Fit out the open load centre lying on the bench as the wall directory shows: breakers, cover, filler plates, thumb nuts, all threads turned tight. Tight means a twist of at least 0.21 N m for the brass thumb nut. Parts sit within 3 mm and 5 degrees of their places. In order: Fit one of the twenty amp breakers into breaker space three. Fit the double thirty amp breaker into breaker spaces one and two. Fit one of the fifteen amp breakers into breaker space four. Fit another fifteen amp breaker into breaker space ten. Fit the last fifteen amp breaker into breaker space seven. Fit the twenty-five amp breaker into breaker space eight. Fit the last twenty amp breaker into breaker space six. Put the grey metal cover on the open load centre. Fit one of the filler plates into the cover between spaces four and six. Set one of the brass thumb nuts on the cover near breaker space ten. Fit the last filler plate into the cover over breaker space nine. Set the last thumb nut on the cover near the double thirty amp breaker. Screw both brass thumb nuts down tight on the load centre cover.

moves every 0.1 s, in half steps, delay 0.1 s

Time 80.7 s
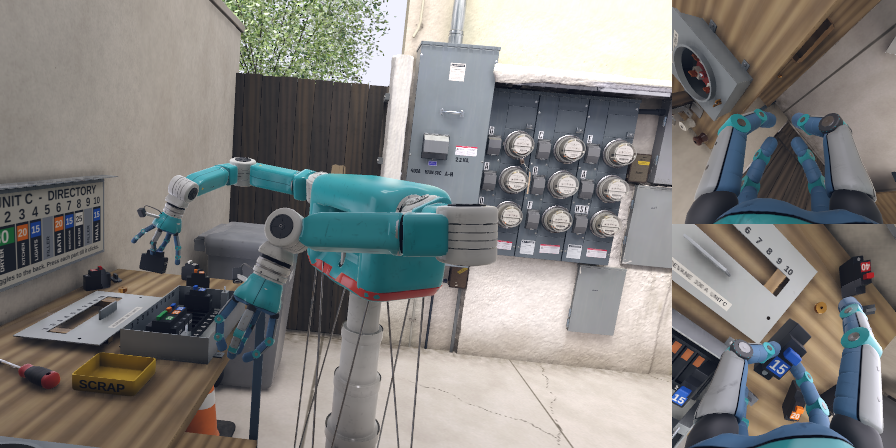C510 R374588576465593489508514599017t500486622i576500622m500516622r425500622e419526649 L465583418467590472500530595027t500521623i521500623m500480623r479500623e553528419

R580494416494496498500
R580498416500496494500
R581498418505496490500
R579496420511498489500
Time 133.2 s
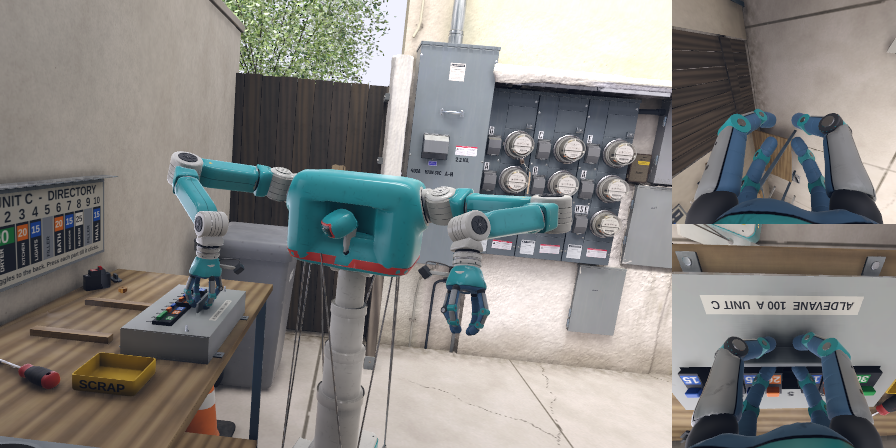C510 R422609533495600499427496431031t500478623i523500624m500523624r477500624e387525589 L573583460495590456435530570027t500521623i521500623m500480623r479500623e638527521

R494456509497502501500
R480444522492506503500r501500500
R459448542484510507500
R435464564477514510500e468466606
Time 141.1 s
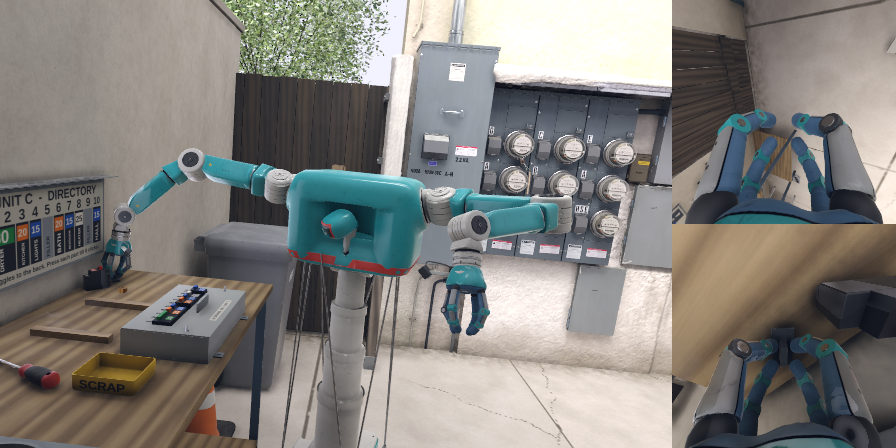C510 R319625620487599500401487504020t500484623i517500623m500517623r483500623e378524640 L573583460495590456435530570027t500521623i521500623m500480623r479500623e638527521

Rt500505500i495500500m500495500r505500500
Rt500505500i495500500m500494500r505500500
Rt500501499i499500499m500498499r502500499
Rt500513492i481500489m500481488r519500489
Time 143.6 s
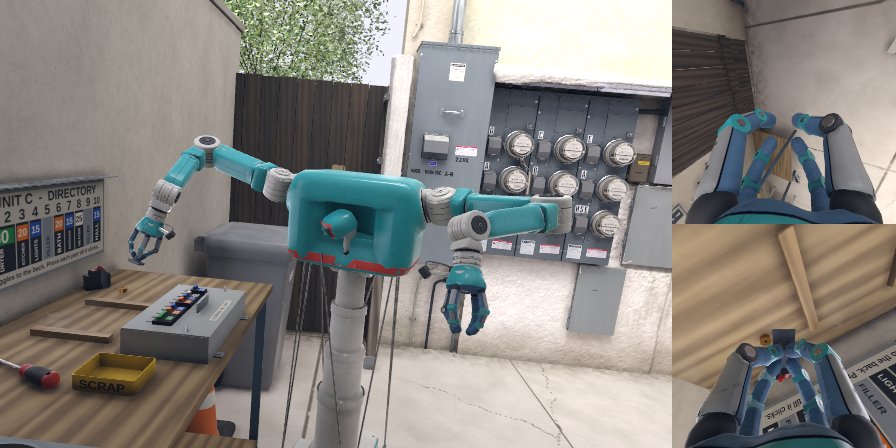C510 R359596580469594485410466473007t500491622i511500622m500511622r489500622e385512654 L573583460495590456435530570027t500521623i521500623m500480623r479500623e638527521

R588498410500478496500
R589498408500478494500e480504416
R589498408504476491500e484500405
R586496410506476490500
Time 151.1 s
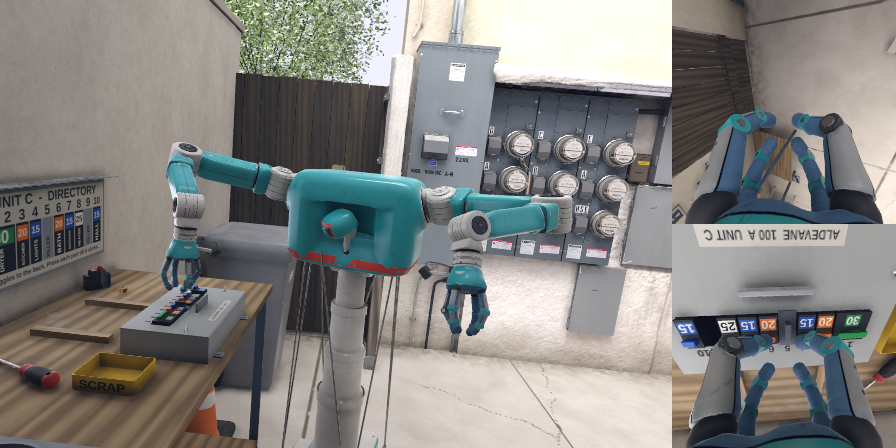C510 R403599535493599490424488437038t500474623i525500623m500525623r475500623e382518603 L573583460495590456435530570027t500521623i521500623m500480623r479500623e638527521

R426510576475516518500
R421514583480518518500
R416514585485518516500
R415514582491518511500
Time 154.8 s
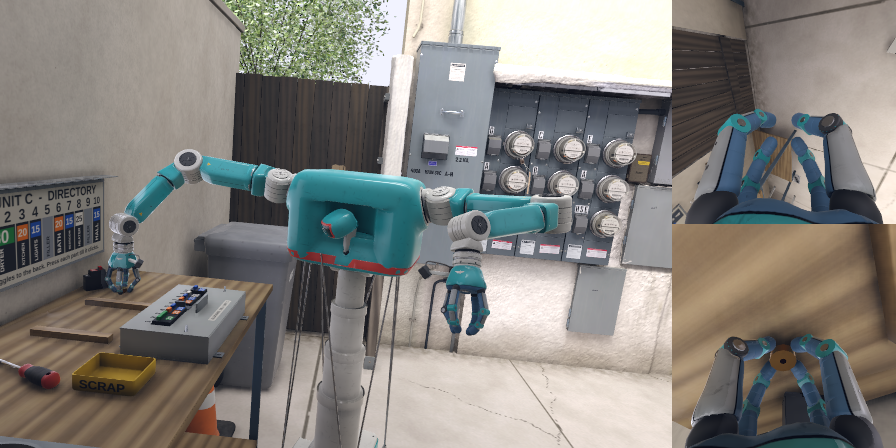C510 R339628593500600500402500480025t500480624i519500624m500518624r480500624e377525632 L573583460495590456435530570027t500521623i521500623m500480623r479500623e638527521

Rt500506497i491500496m500491496r508500496
Rt500515492i477500487m500478487r522500488
Rt500523485i467500476m500467475r533500477
Rt500524484i465500473m500466473r534500475
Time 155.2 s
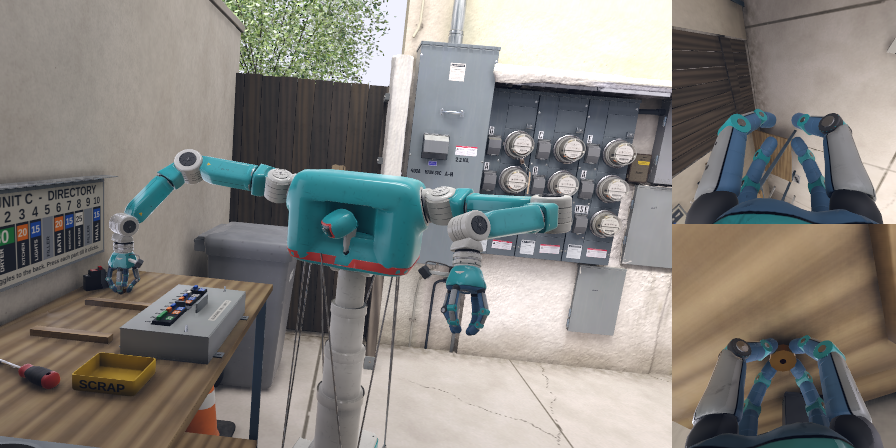C510 R339628593500600500402500480021t500482623i516500623m500516623r482500623e377525632 L573583460495590456435530570027t500521623i521500623m500480623r479500623e638527521

Ri466500475m500466475
Rm500467475r533500476
Rt500523485
hold
R501494503
R502482501
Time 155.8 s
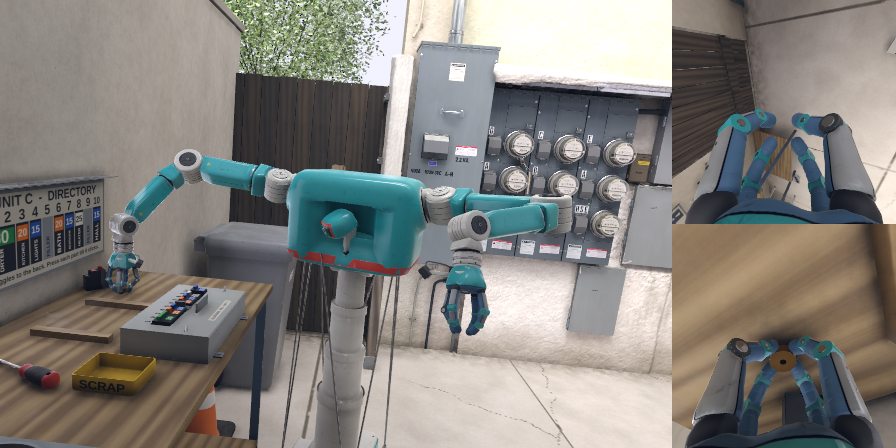C510 R339628593500600500402500480020t500482622i516500623m500516623r482500622e377525632 L573583460495590456435530570027t500521623i521500623m500480623r479500623e638527521

R504468495
R520458476497500503500
R539456456491500505500
R556454436489500506500
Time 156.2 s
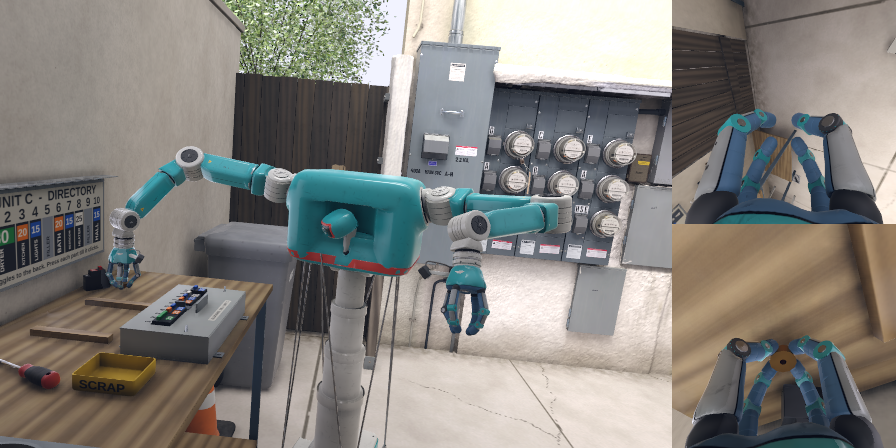C510 R342621589498600498402498480020t500482622i516500623m500516623r482500622e378521636 L573583460495590456435531570027t500521623i521500623m500480623r479500623e638527521

R565454425486500507500
R567452419485500509500
R568450417485500509500
R570450418486500507500
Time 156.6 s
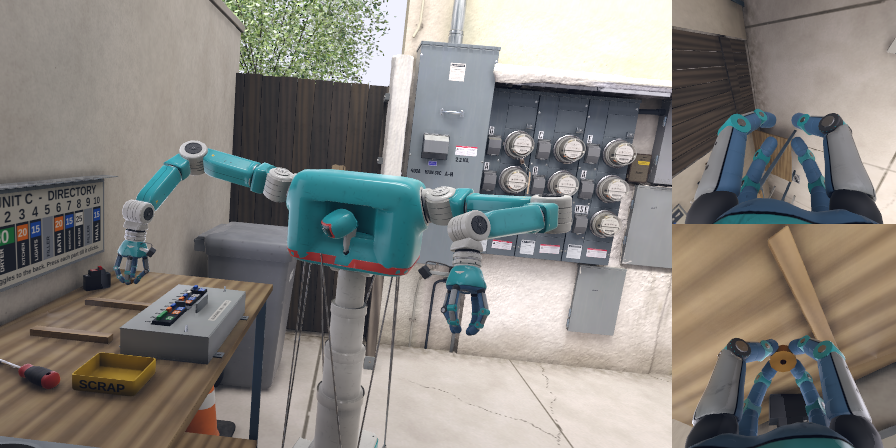C510 R356611573492599488403490480020t500482622i516500623m500516623r482500622e379517636 L573583460495590456435531570027t500521623i521500623m500480623r479500623e638527521

R570450416486500507500
R570450416485500509500e500486468
R570450418484500509500
R570450418484500509500
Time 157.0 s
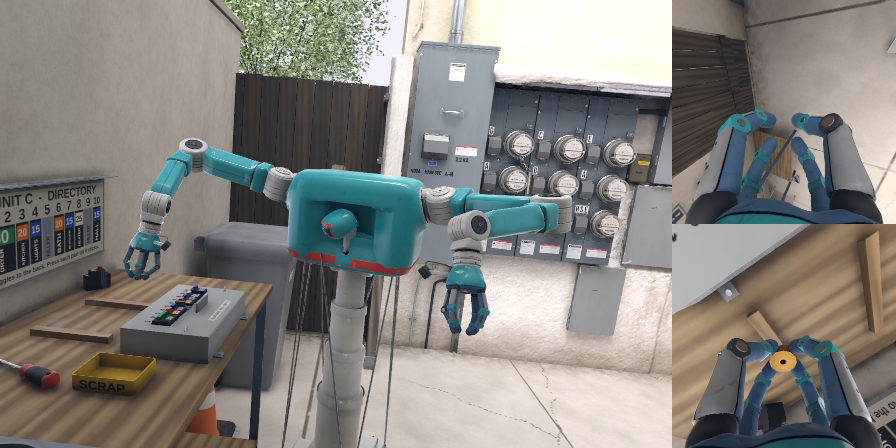C510 R371601554485596478404481481020t500482622i516500623m500516623r482500622e379514630 L573583460495590456435531570027t500521623i521500623m500480623r479500623e638527521

R567452419486502507500
R563454424486502507500
R557458434488500508500
R548464446491500507500e509488452
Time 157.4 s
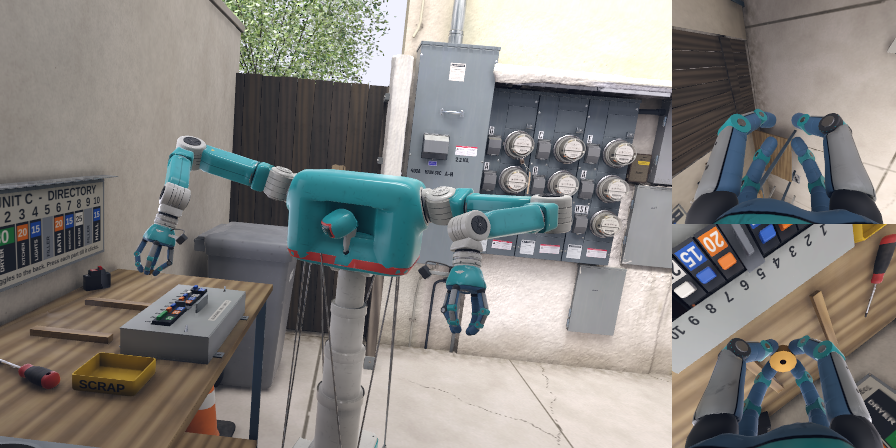C510 R385591537480593468405474484020t500482622i516500623m500516623r482500622e380513619 L573583460495590456435530570027t500521623i521500623m500480623r479500623e638527521

R539470457491500505500
R527478470
R516486483497500501500
R507492494497500501500
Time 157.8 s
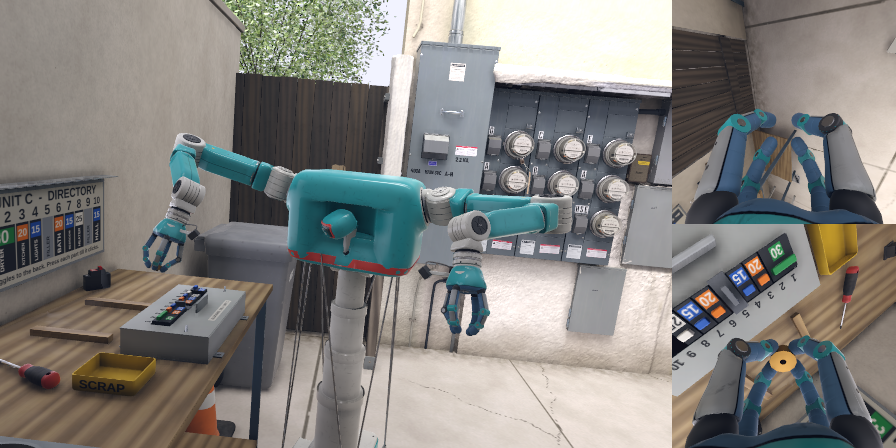C510 R392586529477590464406470485020t500482622i516500623m500516623r482500622e381511613 L573583460495590456435530570027t500521623i521500623m500480623r479500623e638527521

R503496499
hold
hold
E507500
E527500
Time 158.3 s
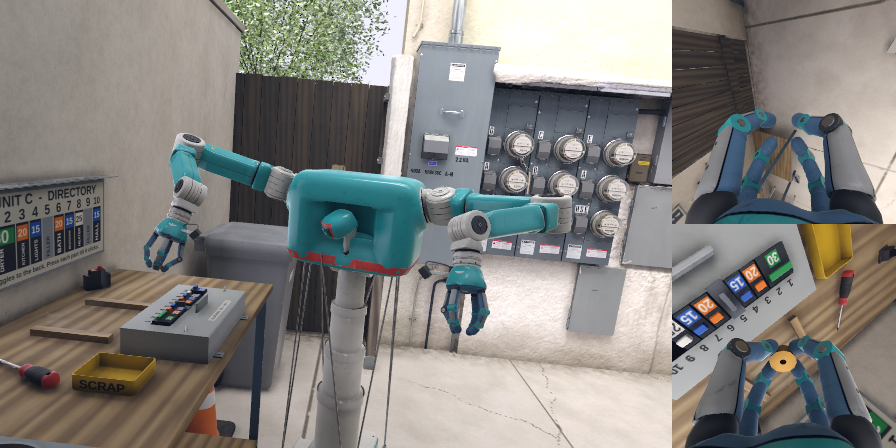C510 R393586528476590463406469486020t500482622i516500623m500516623r482500622e381511612 L573583460495590456435530570027t500521623i521500623m500480623r479500623e638527521

E557500
E591500
E620500
E639500
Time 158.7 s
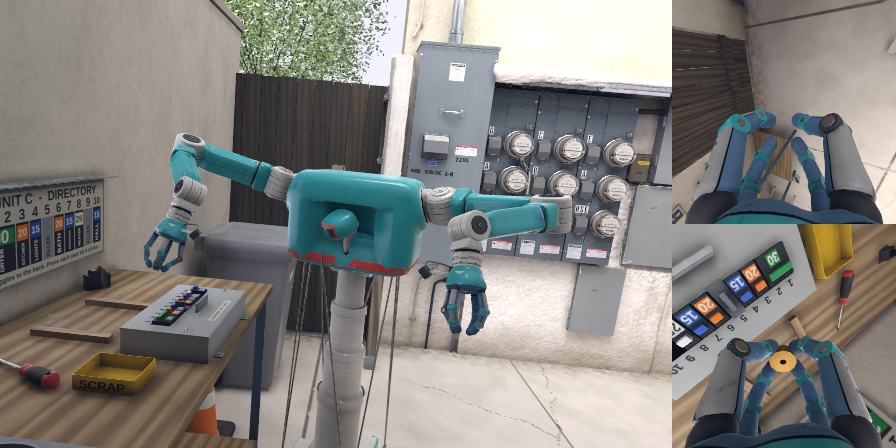C510 R393586528476590463406469486020t500482622i516500623m500516623r482500622e381511612 L573583460495590456435530570027t500521623i521500623m500480623r479500623e638527521

E648500
E644500
E629500
E604500
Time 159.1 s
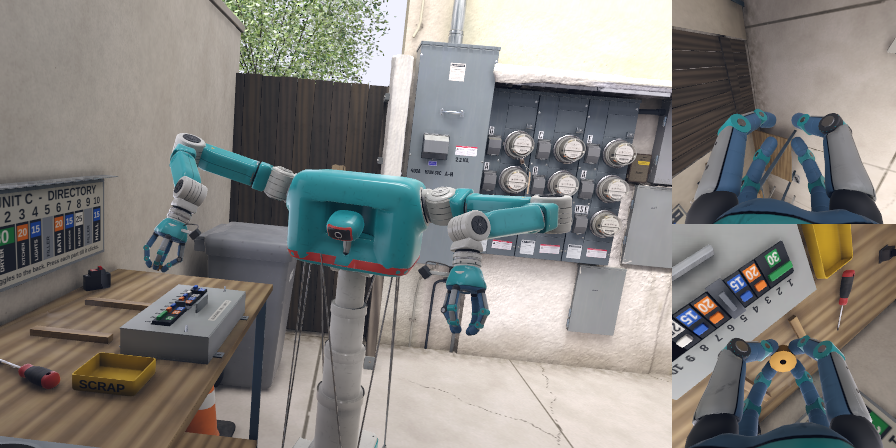C510 R393586528476590463406469486020t500482622i516500623m500516623r482500622e381511612 L573583460495590456435530570027t500521623i521500623m500480623r479500623e638527521

E570500
hold
hold
hold
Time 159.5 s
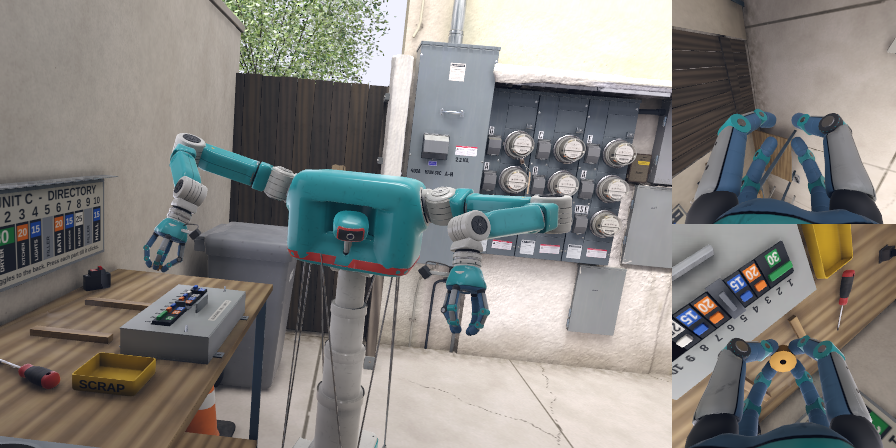C510 R393586528476590463406469486020t500482622i516500623m500516623r482500622e381511612 L573583460495590456435530570027t500521623i521500623m500480623r479500623e638527521

hold
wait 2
Rt500523486i466501475r533501477
B497500504
B490500517
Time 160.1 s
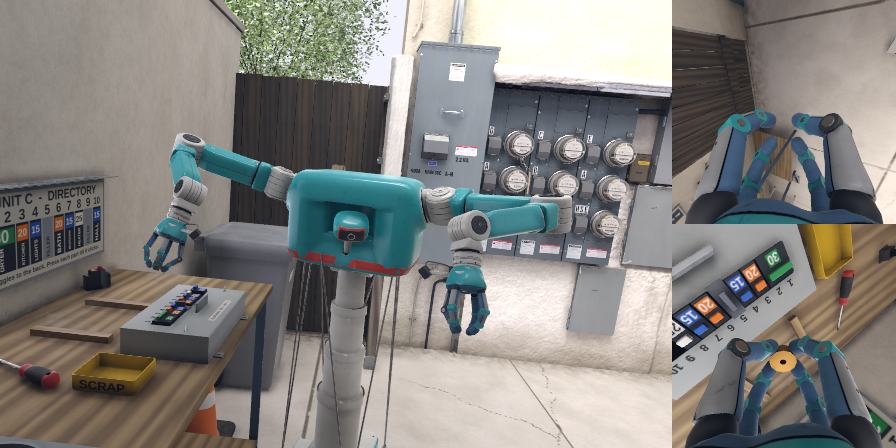C510 R393586528476590463406469486020t500482622i516500623m500516623r482500622e382511612 L573583460495590456435530570027t500521623i521500623m500480623r479500623e638527521

B480499536
R506492506 L506494508 B471500551
R504494504 L506494508 B466501560
R500496500 B464502569
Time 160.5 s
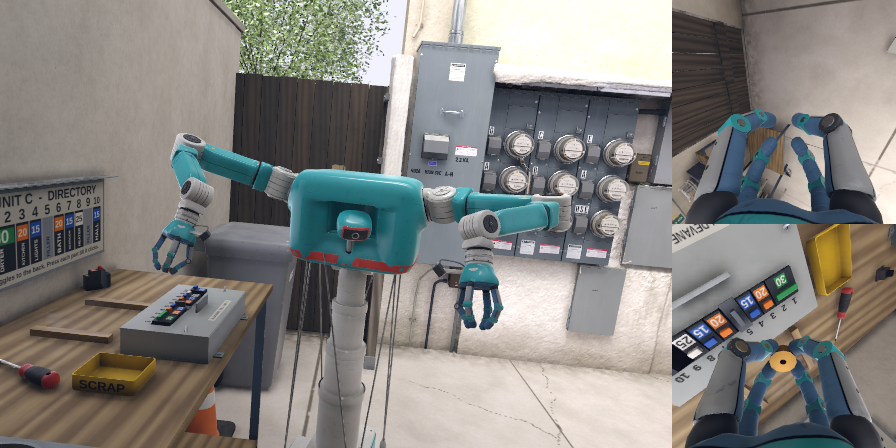C510 R403586527480590461408469477020t500482622i516500623m500516623r482500622e384511608 L589583475499590456429530564027t500521623i521500623m500480623r479500623e649527546

Ri466501475r533501477 L502500498 B466503573
R502498498i466501475r533501477 B472504569
Ri466501475r533501477 B480505560
Ri466501474r533501477 B491506543
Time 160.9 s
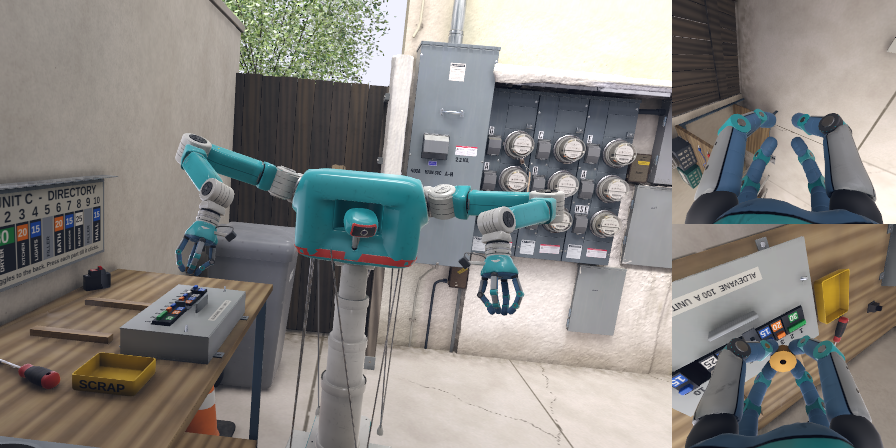C510 R419585524485590458412469465020t500482622i516500623m500516623r482500622e389512600 L611583499505590456421531553027t500521623i521500623m500480623r479500623e660527575

R499500498 L497500497 B504507531
L497500495 B519507528
B533507531
Ri466501474r533501477 B544506533
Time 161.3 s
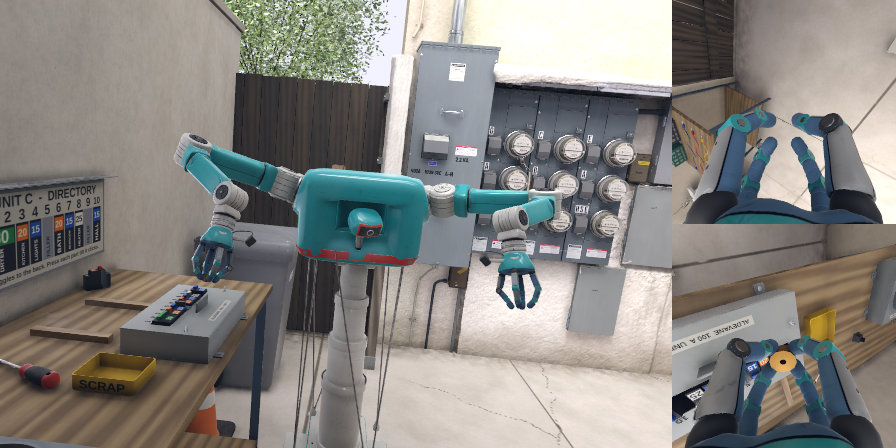C510 R435586506491590457417469454020t500482622i516500623m500516623r482500622e395512575 L628582506511590457415531542027t500521623i521500623m500480623r479500623e667527585

Ri466501474r533501477 B552506541
Ri466501474r533501477 B557507548
Ri466501474r533501477 B557508547
Ri466501474r533501477 B552509540
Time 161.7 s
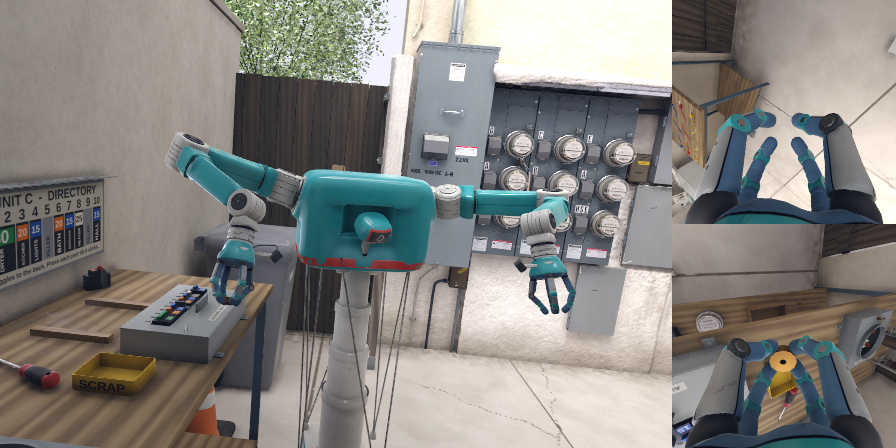C510 R459586467499590456426469440020t500482622i516500623m500516623r482500622e409512527 L649583502518590460409531527027t500521623i521500623m500480623r479500623e674527588

Ri466501474r533501477 B543510527
Ri466501474r533501477 B532511510
R494492508i466501474r533501477 L496494505 B518512494
Ri466501474m499466474r533501477 B507513480
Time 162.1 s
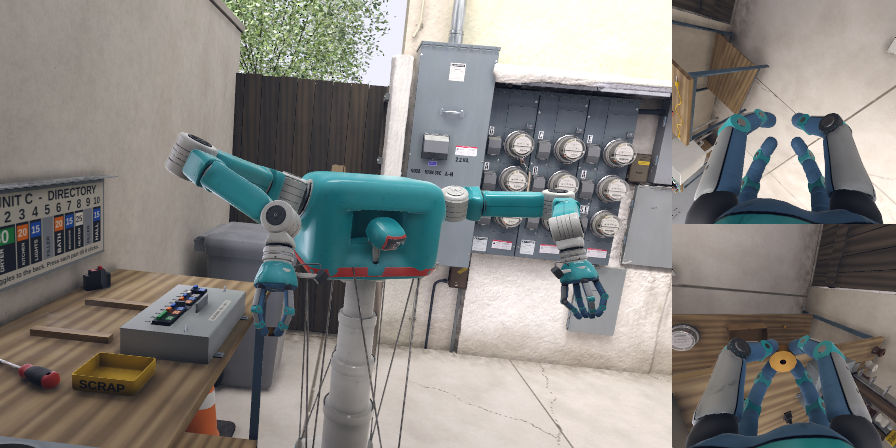C510 R481586442504590457435469430020t500482622i516500623m500516623r482500622e418511503 L665583501523590463406530515027t500521623i521500623m500480623r479500623e677527587

R493494509i466501474m499466474r533501477 B502513482
Ri466501474m499466474r533501477 B502511489
Ri466501474m499466474r533501477 B503511487
Ri466501474m499466474r533501477 B504511478
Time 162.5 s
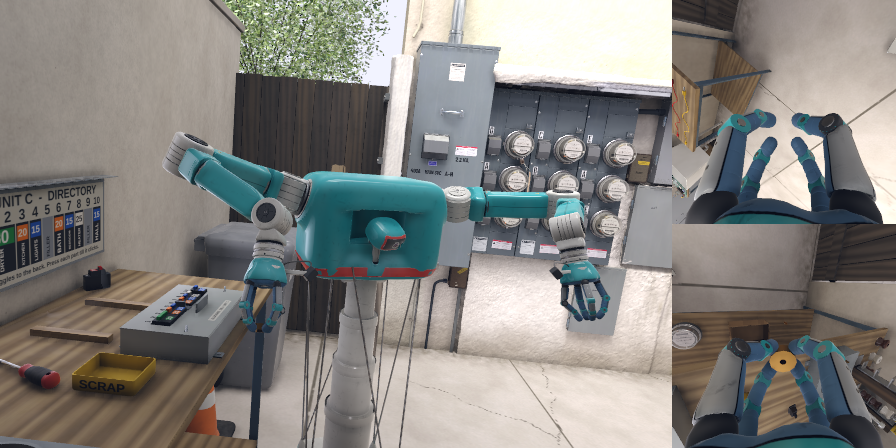C510 R473586447502590456431469434020t500482622i516500623m500516623r482500622e415511510 L660583495521590461407530520027t500521623i521500623m500480623r479500623e677527580

Ri466501474m499466474r533502477 B504510471
Ri466501474m499466474r533502477 B504509466
R499498502i466501474m499466474r533502477 L500498500 B504508462
Ri466502474m499466474r533502477 B504507456
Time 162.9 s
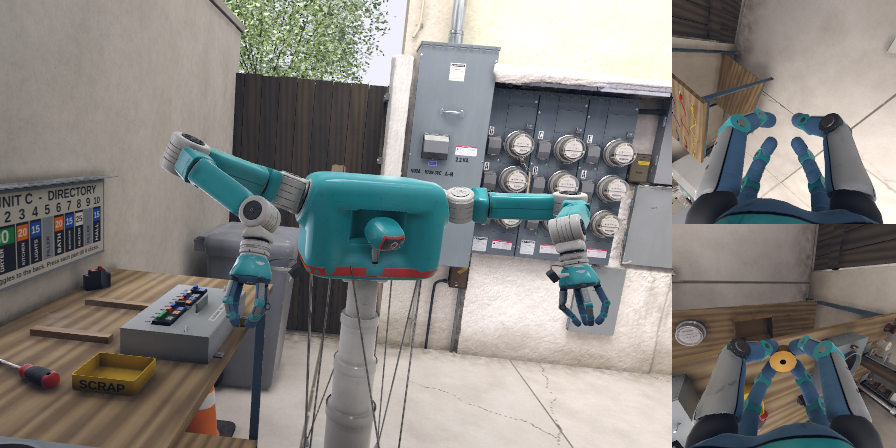C510 R461586453498590456426469440020t500482622i516500623m500516623r482500622e408512521 L652583484518590460409531528027t500521623i521500623m500480623r479500623e677527566

Ri466502474m499466474r533502477 B504506450
Ri466502474m499466474r533502477 B504504446
R499496502i466502474m499466474r533502477 L498498499 B504503442
Ri466502474m499466474r533502477 B504501437
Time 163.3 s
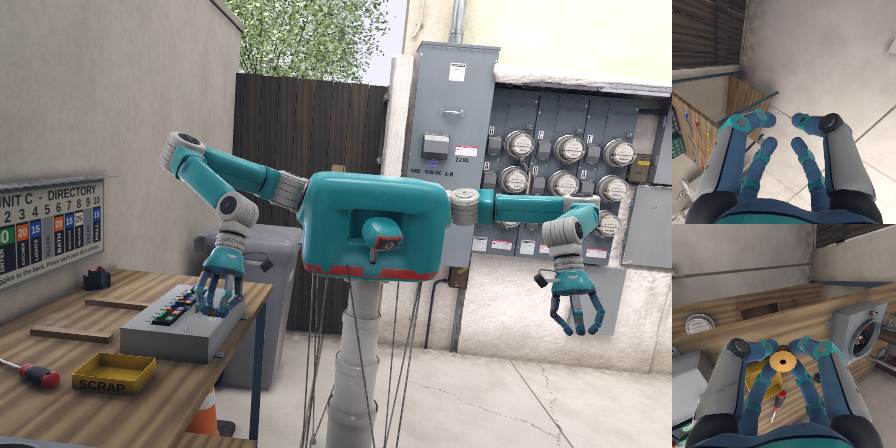C510 R443586464492590457418469452020t500482622i516500623m500516623r482500622e401512540 L636583467512590458414530541027t500521623i521500623m500480623r479500623e673527544

Ri466502474m499466474r533502477 B504499432
Ri466502474m499466474r533502477 B504498429
Ri466502474m499466474r533502477 B503495427
Ri466502474m499466474r533502477 B503493425
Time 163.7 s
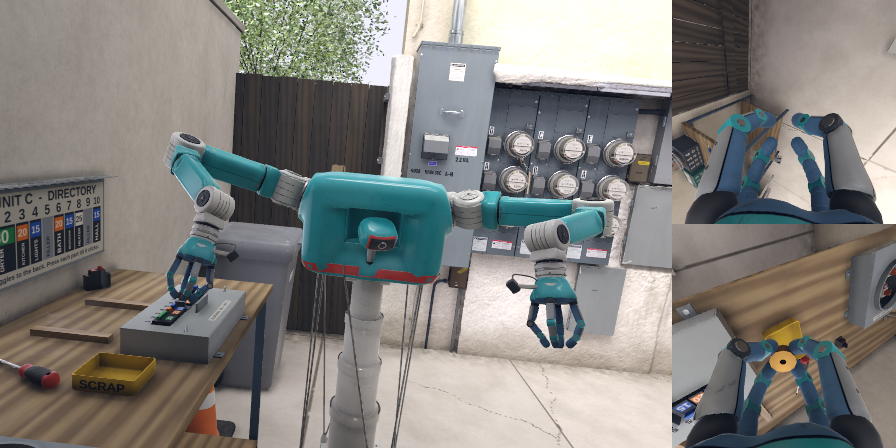C510 R422586483483590459410469469020t500482622i516500623m500516623r482500622e395512568 L611583448503590456424530557027t500521623i521500623m500480623r479500623e662527515

R498498502i466502474m499466474r533502477 B503491423
Ri466502474m499466474r533502477 L498498500 B504488422
Ri466502474m499466474r533502477 B504486423
Ri466502474m499466474r533502477 B503483425
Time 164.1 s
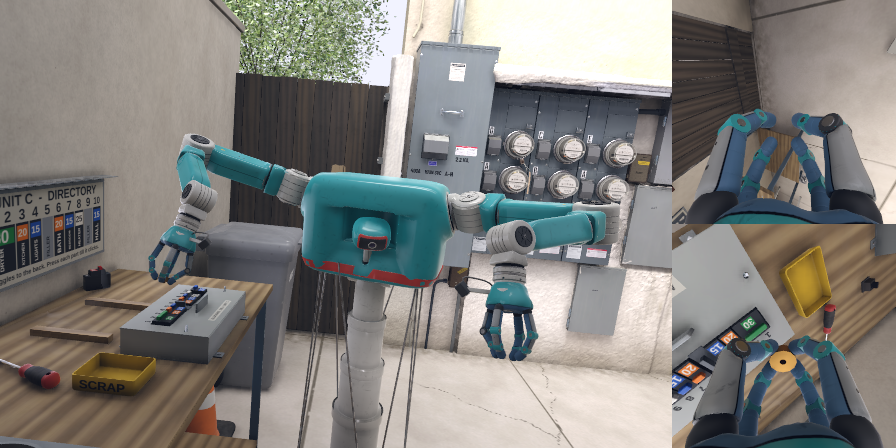C510 R401586513474590465405469493020t500482622i516500623m500516623r482500622e396512601 L576583431492590457441530574027t500521623i521500623m500480623r479500623e641528483

Ri466502474m499466474r533502477 B503480424
Ri466502474m499466474r533502477 B504478418
Ri466502474m499466474r533502477 B506475417
Ri466502474m499466474r533502477 L496498501 B507474420
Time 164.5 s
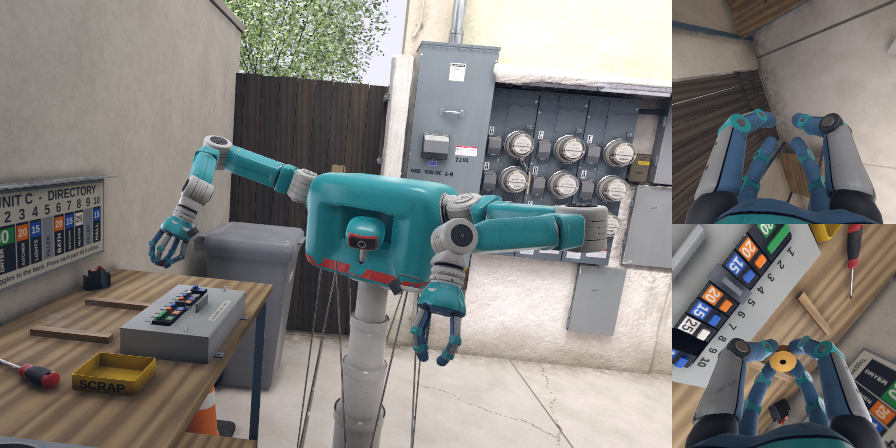C510 R390586541467590471406469513020t500482622i516500623m500516623r482500622e402512625 L544583424483590459457530585027t500521623i521500623m500480623r479500623e622528464

Ri466502474m499466474r533502477 B507471427
Ri466502474m499466474r533502477 B506468437
Ri466502474m499466474r533502477 B506466440
Ri466502474m499466474r533502477 B506463441
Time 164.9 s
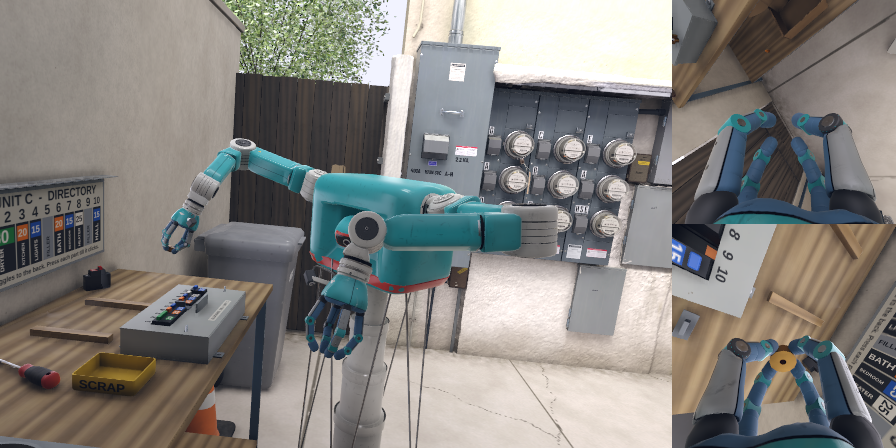C510 R383586584460590483414469541020t500482622i516500623m500516623r482500622e423512663 L494583426471590467486530594027t500521623i521500623m500480623r479500623e576528438

Ri466502474m499466474r533502477 L500498500 B505461441
Ri466502474m499466474r533502477 B504459444
Ri466502474m499466474r533502477 B503456447
Ri466502474m499466474r533502477 B503453451
